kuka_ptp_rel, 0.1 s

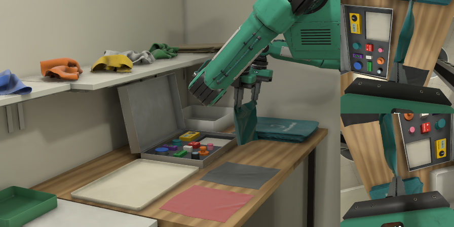R joints -5 47 -9 126 46 -95 -56, 408 -346 211, 12 7 -99, 99 -3 12, 2. L joints 45 -4 -78 94 37 -100 -5, 414 -180 216, 13 -7 -99, -99 2 -14, 2. Torso joints 842. Base. Camera -279 1518 585, 50 -84 -21, -87 -50 -4

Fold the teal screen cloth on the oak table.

R: PTP_REL {A1 0.37, A2 0.01, A3 -0.03, A4 -0.03, A5 0.19, A6 -0.27, A7 0.04}
R: GRIP(0.0)
L: PTP_REL {A1 0.18, A2 -0.15, A3 0.18, A4 -0.17, A5 0.14, A6 -0.11, A7 -0.11}
L: GRIP(0.0)
